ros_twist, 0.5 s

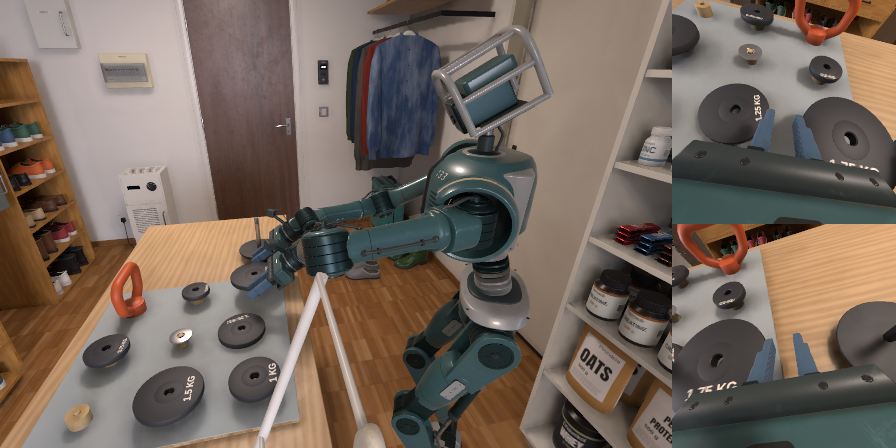R 660 101 74, 72 37 -59, 46 -89 1, 26. L 574 267 78, 69 41 -59, 50 -87 -3, 26. Base. Camera 111 922 632, 29 -86 -42, -95 -32 -1

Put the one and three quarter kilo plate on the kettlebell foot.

right_twist: {linear: {x: 0.032, y: -0.113, z: 0.117}, angular: {x: 0.00, y: 0.00, z: -0.59}}
right_gripper: {position: 0.030}
left_twist: {linear: {x: 0.113, y: -0.086, z: 0.116}, angular: {x: -0.01, y: 0.00, z: -0.60}}
left_gripper: {position: 0.030}
cmd_vel: {linear: {x: 0.000, y: 0.000}, angular: {z: 0.000}}
